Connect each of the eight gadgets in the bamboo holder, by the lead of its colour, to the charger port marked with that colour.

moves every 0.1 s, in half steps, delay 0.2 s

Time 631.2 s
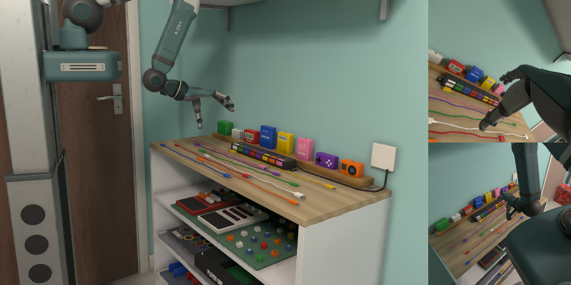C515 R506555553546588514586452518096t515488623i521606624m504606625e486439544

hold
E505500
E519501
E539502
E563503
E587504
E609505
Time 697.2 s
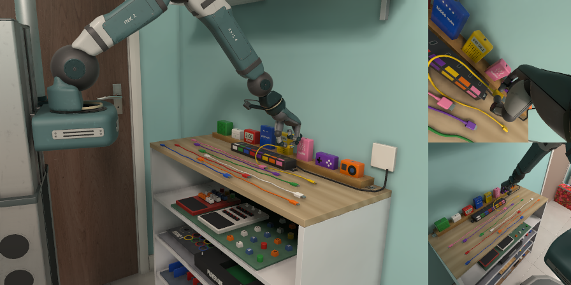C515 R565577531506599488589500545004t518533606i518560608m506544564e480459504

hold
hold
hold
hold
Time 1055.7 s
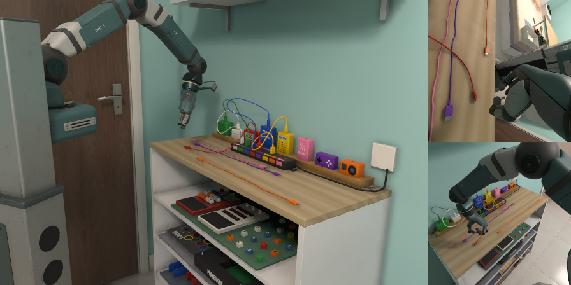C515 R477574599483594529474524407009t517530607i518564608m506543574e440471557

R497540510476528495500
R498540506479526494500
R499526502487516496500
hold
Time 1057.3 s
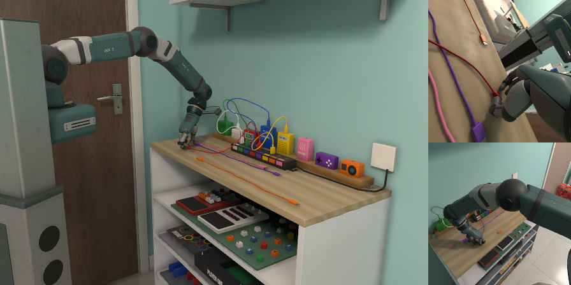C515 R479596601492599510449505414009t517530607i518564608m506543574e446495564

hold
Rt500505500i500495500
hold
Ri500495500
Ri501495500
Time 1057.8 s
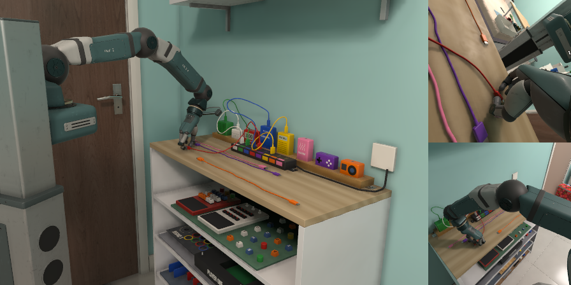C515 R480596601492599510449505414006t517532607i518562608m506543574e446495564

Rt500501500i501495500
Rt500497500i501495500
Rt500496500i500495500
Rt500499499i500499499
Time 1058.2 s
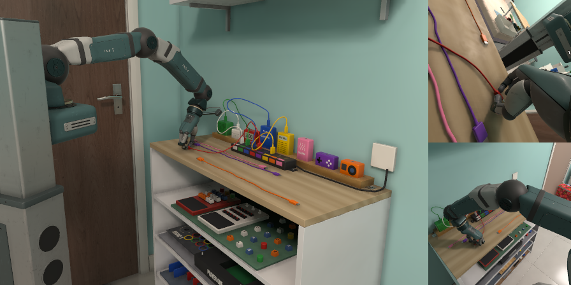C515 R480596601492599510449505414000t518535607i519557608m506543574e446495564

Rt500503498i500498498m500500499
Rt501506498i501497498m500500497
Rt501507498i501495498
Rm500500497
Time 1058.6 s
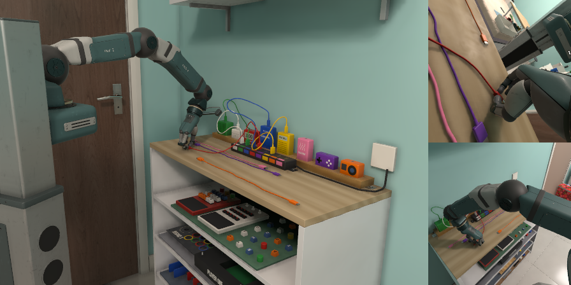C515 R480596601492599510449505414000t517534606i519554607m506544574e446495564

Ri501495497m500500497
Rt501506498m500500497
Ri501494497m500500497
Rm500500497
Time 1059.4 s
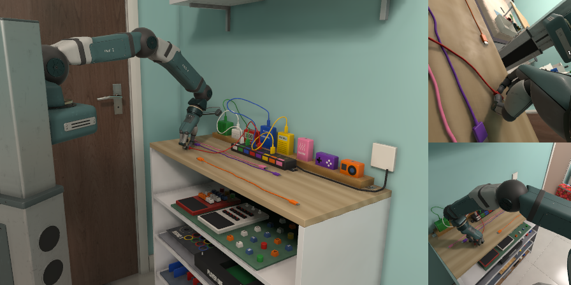C515 R480596601492599510449505414000t518536606i519553608m506544566e446495564

R500482500m500501498
R500484500
R500484500
R500486500
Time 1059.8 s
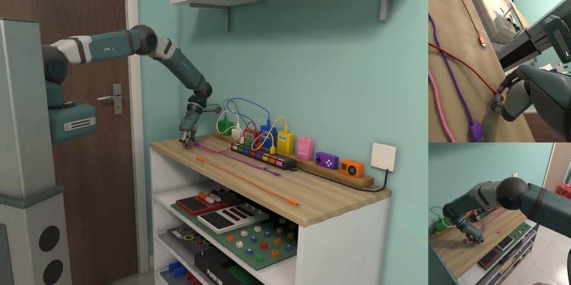C515 R480592601492599511449505414000t518536606i519553608m506544563e446493564

hold
hold
hold
hold
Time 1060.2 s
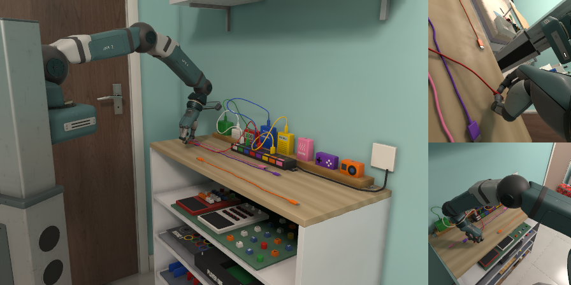C515 R480591601492599511449505414000t518536606i519553608m506545563e445491564

hold
R501472488512490503500
R503446476522478504500
R508438463528474506500
R515448454528472504500
R526462445528474504500
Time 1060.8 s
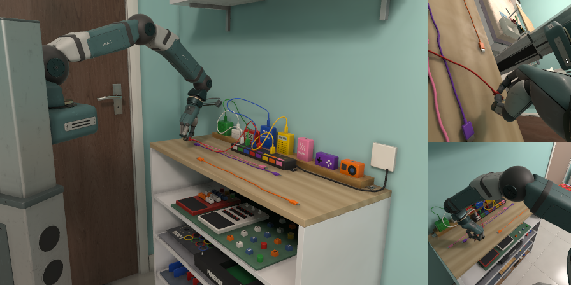C515 R480583598488597520458513410000t518536606i519553608m506545563e444477558

R531472434529474502500
R534478424527474499500
R537482419528474495500
R539484420527474493500
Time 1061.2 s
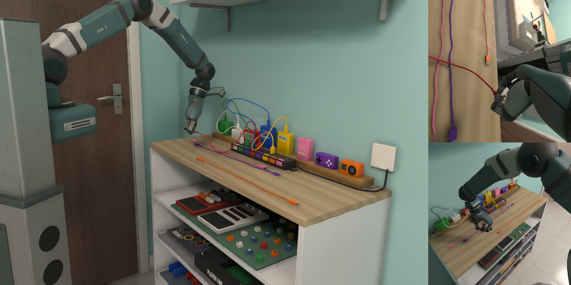C515 R486576585481591537476532408000t518536606i519553608m506545563e445463545

R541484420523474492500
R543486421522472489500
R545488419520470487500
R547492420519470485500
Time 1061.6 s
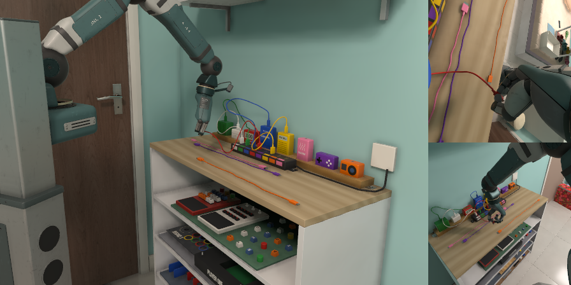C515 R495572567477584550496550414000t518536606i519553608m506545563e446454531

R549496422516470482500
R552498425512468480500
R554500426509468482500
R553502428505468481500
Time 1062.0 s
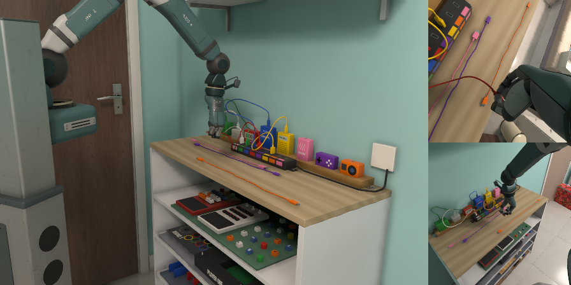C515 R505570550474580555522560423000t518536606i519553608m506545563e447451519

R555504428503468480500
R555504430502468480500
R554504432500468479500
R552504432496468478500
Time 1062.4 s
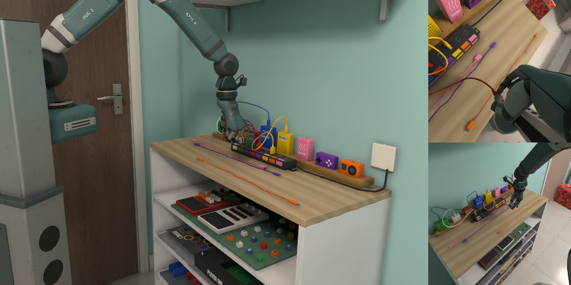C515 R517571534473581551547558434000t518536606i519553608m506545563e451452511

R550504433493468479500
R551504435491468481500
R551506437491468481500
R550510439489468480500
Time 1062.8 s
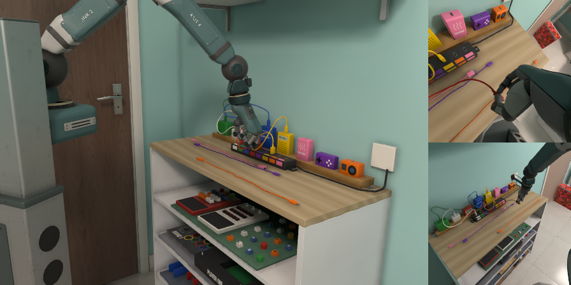C515 R528572520474587542570547447000t518536606i519553608m506545563e454455505

R550510441486468482500
R551512446486468484500
R549514449484470483500
R549516451484470483500
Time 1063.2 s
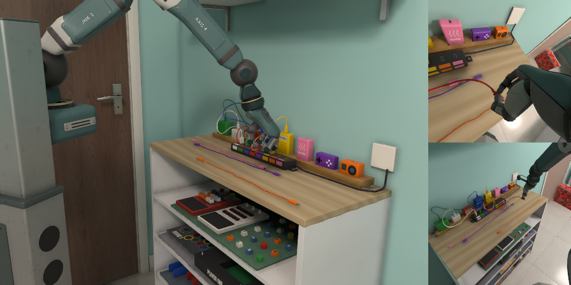C515 R540574506477593528587533462000t518536606i519553608m506545563e458460500

R548518453482470484500
R549520458482470484500
R551522458480470484500
R551522460479470486500
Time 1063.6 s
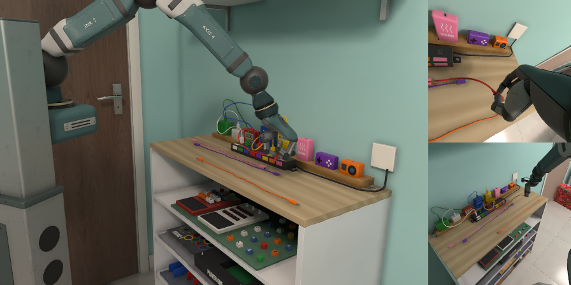C515 R551578496483598511596519480000t518536606i519553608m506545563e463467496

R546524463479472486500
R539532471479472486500
R531538479479472486500
R522546489478472488500
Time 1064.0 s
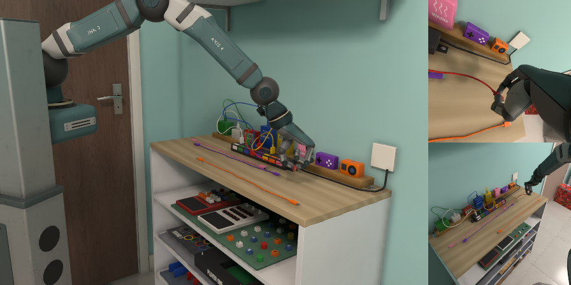C515 R561583487493600493600507500000t518536606i519553608m506545563e468475493

R513550497480476490500
R506542502488484492500
R502528501
R500514500
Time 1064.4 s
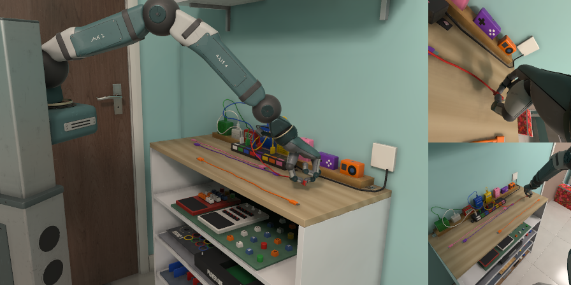C515 R566593485503598479598501519000t518536606i519553608m506545563e471483493

hold
hold
hold
Rt500503499i500497499
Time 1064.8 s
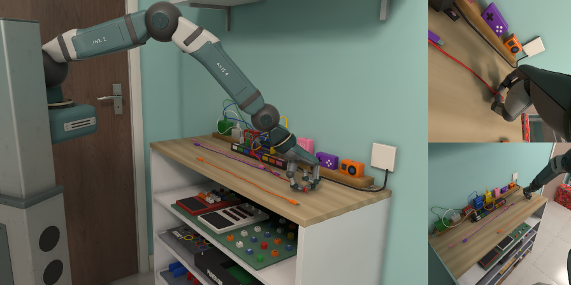C515 R566596485505597478598500520000t518536606i519553608m506545563e471484493

Rt499500500i500499500
Rt500498500i500502500
Rt500495501i500504499
Rt500492500i499511499m500499503
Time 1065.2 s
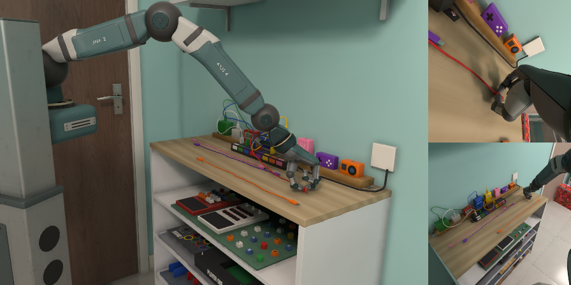C515 R566596485505597478598500520000t517535607i519554608m506545563e471484493

Rt500493500m500500506
Rt501499499m500500506
Ri499502500m500500506
Rt500502500m500499505
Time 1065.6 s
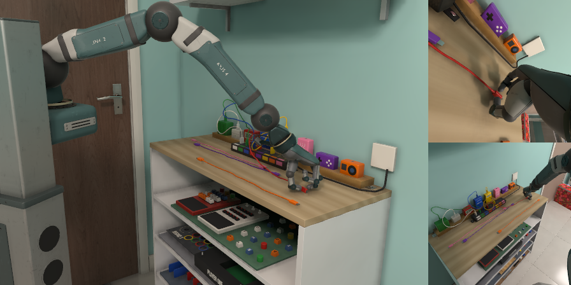C515 R566596485505597478598500520012t517527607i518564607m506544567e471484493

Rm500499504
Rm500500503
hold
hold
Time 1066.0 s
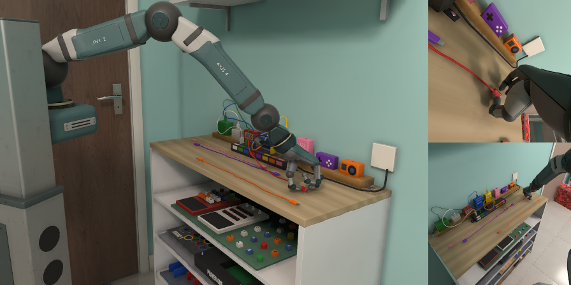C515 R566596485505597478598500520010t517529606i518565607m506543573e471484493

R498498499
R498490499
R500482500
R500474500
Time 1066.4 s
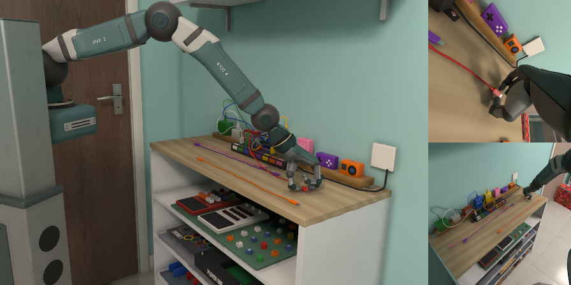C515 R566595485504597478598500520010t517530607i518565607m506544574e471483493

R501468498
R500460494500502500500
R496456491
R498470493
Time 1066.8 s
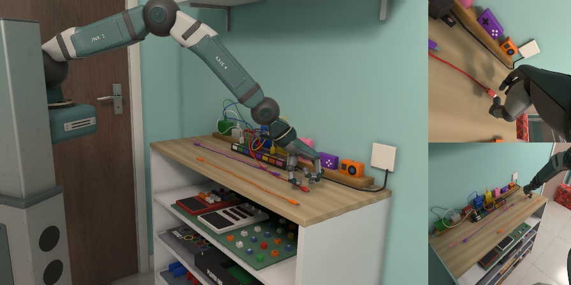C515 R566589484505597478598500519010t517530607i518565607m506544574e469479493

hold
R500500500
hold
hold
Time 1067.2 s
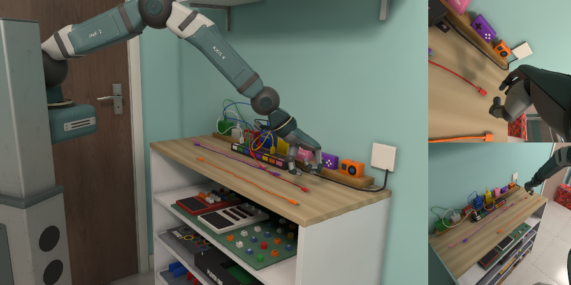C515 R566584483505597478598500519010t517530607i518565607m506544574e468476493

R499504502t500501500i500499500
R504522509496494499500t500502499
R506540516494488500500t500501500
R508546517492488498500
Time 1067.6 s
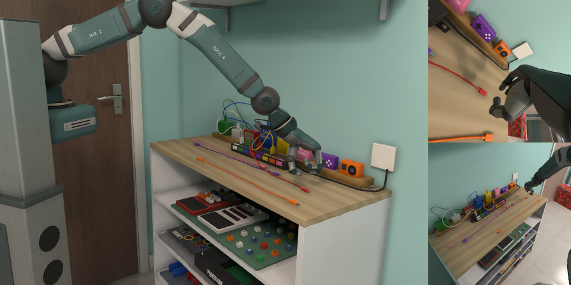C515 R566585483505597477598500519009t517530607i518564608m506544574e469477493

R506542514494490498500
R502530509
R501518502
R500514500
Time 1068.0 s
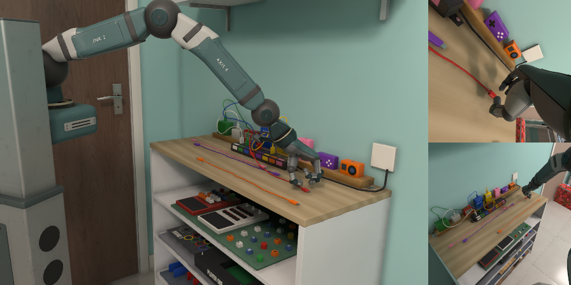C515 R567594486507596473596501527008t517531606i518564608m506544574e472484494

R500510500
R500506500
hold
hold
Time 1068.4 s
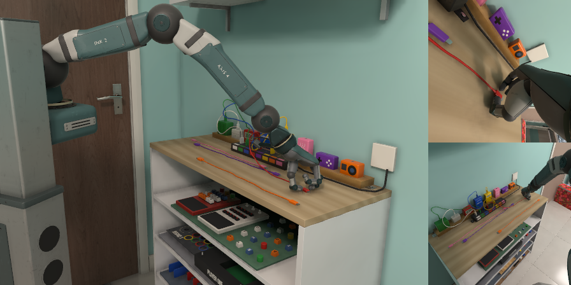C515 R568597487507596473596500527008t517530607i518564607m506544574e472486494

Rt500504500i500496501
hold
Ri500495501
Rt500502500i501495500
Rt500502500i501495500
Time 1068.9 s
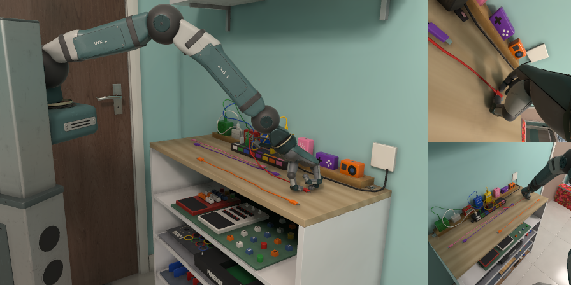C515 R568597487507596473596500527004t518533607i518561608m506544574e472486494

Rt500498499i500499499
Rt500501498i500497498m500500499
Rt501504497i501495497m500500497
Rt501506497
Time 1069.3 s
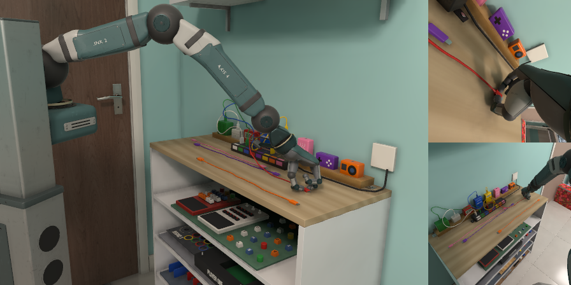C515 R568597487507596473596500527003t517533607i518558608m506544574e472486494

Rt501507497i501494497m500500497
Ri501493497m500500497
Rm500500497
Rm500500497
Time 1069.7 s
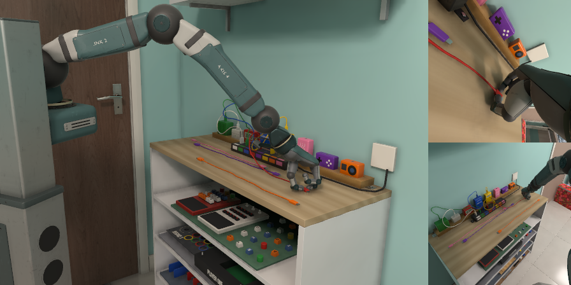C515 R567597487507596473596500527002t518534606i518558607m506544571e472486494

R500498500m500500497
R500490500
R500482500t500505498i501494497m500500497
R500478500t500503499i501496498m500500497
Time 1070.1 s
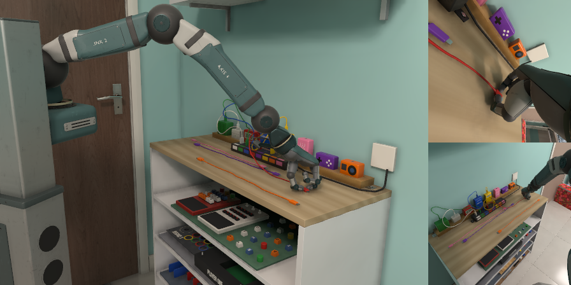C515 R567597487507596473596500527002t518534606i518558608m507544567e472485494

R500484500t500502499i501497499m500501498
hold
Rm500500501
Rt500503499i500496498m500500501
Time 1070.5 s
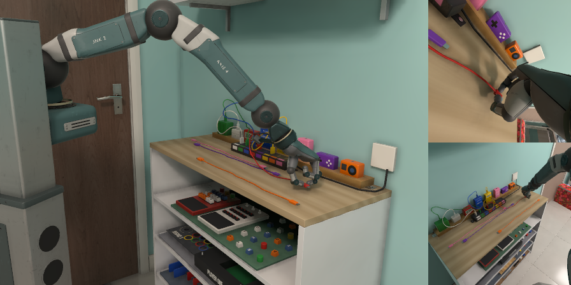C515 R567593487507596473596500527002t518534606i519558608m507544564e471483495

hold
hold
hold
hold
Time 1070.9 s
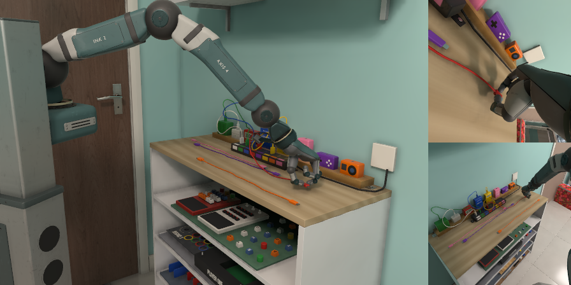C515 R567593487507596473596500527002t518534606i518558608m507544565e471483495

hold
R500468515500498500500
R499442533500496500500
R498444560502492501500t500504499
R496464582502490501500t500503499
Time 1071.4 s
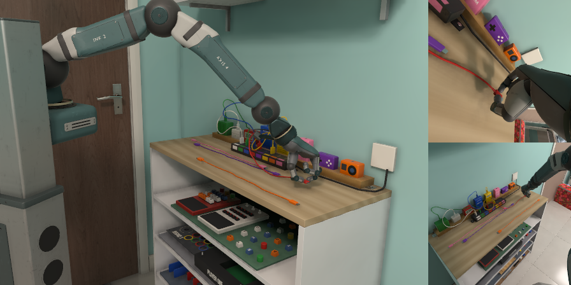C515 R568587490508596474596500529002t518534606i518557608m507544565e469478496

R498474595502488501500
R498478597502488501500
R498482597502488501500
R496490596501488502500
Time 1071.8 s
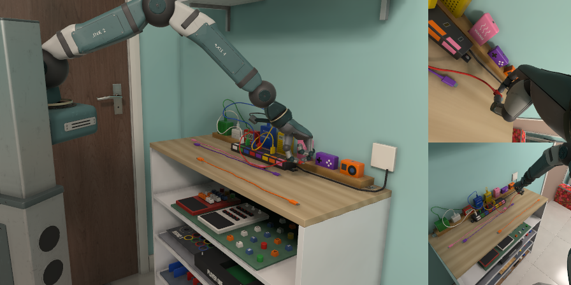C515 R567580509510597476593500537002t518534606i518558608m507544565e467474504

R494500596501488502500
R490510589502488501500
R493508556
hold
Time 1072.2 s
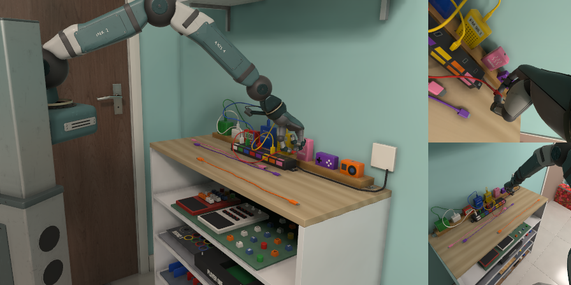C515 R566580528511597478589500545002t518534606i518558608m507544565e467474513

hold
hold
R499500502
hold
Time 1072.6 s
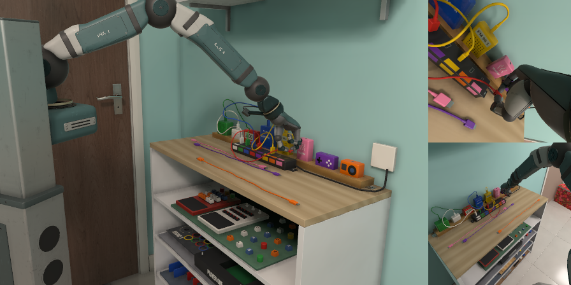C515 R565580531511597479589500546002t518534606i518558608m507544565e467475514

hold
R503516497
R505534495
R505538495
R501532498
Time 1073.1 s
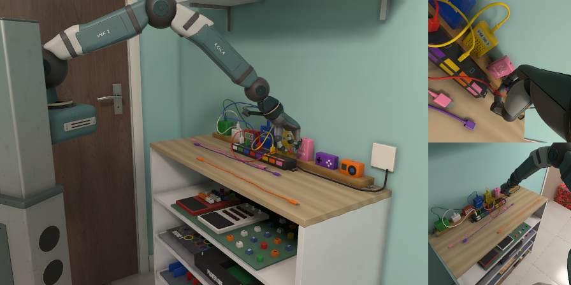C515 R566583530511597479589500546002t518534606i518558608m507544565e468477514

R500522500
R500514500
R500508500
hold
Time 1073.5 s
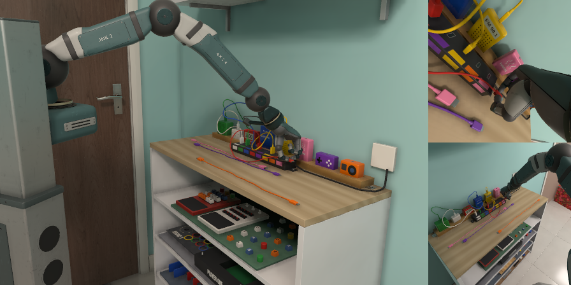C515 R566589530511597478589500546002t518534606i518558608m507544565e470481514

hold
hold
hold
R498504499m500500501
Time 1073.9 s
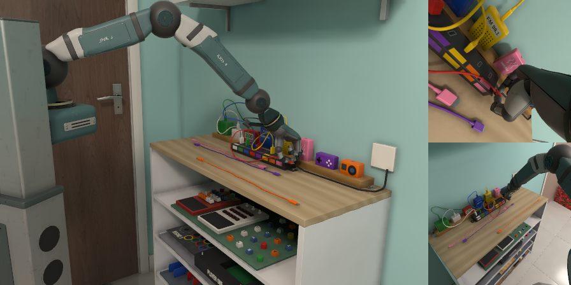C515 R566590530511597478589500546002t518534606i518558608m507544565e470481514

R498508499t500502499
R500510500i501497498m500500502
R500510500
R499510502i501496498
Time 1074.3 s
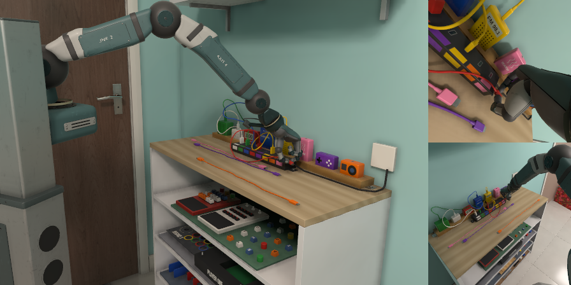C515 R566590530511597478589500546002t517534606i518558608m507544566e470482514

R499510502t501503499
R500508500m500500499
R501506498t501504499
Rt500502500i500497499
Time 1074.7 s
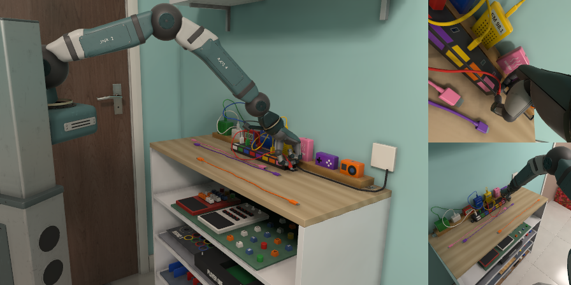C515 R566593530511597478589500546002t517534606i519557608m507544567e470483514

hold
Rm500500501
Rt501503499m500500502
hold
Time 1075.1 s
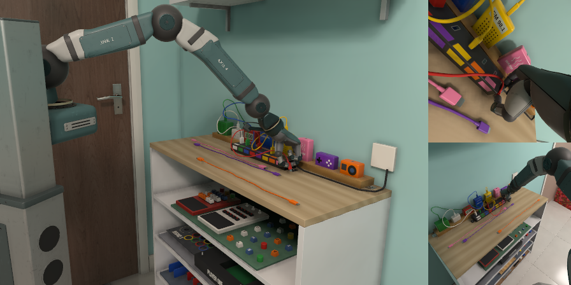C515 R566593530511597478589500546003t517533607i518557608m507544566e471484514

hold
R498502501
hold
R499504502
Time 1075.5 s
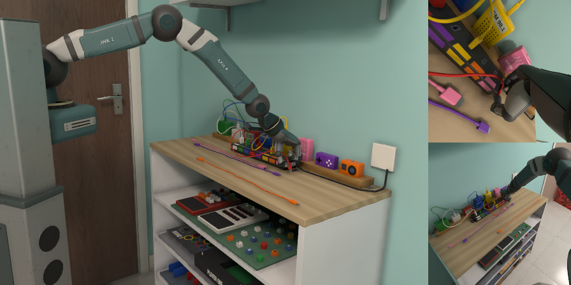C515 R566593530511597478589500546002t518534607i518557608m507544568e471484514

R499504502
hold
R497504503
hold
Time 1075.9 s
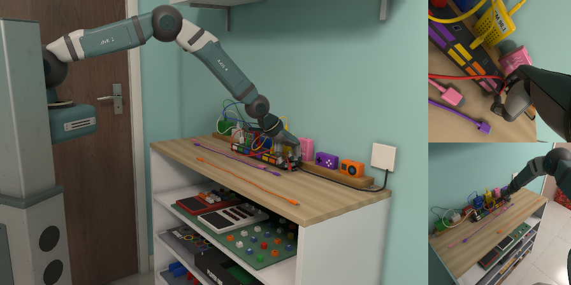C515 R566594530511597479589500546002t518534607i518557608m507544568e471484514

hold
R498502501
R497502503
hold
hold
